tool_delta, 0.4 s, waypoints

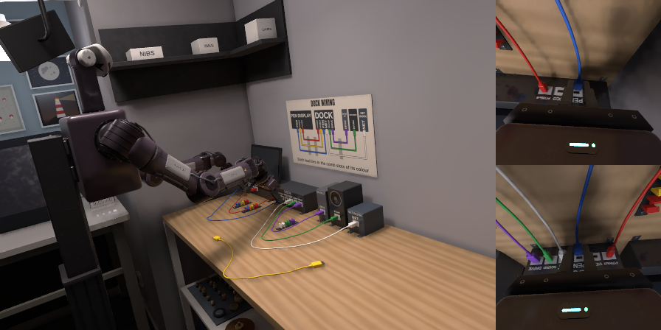R 62 503 1450, 42 88 24, -50 0 87, 17. L -107 504 1745, 45 85 26, -50 0 87, 17. Base. Camera 554, -3 22 98, 99 15 0

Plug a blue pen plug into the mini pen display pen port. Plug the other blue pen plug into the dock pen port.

R497500502500500500483 L497500502500500500483 B500500500
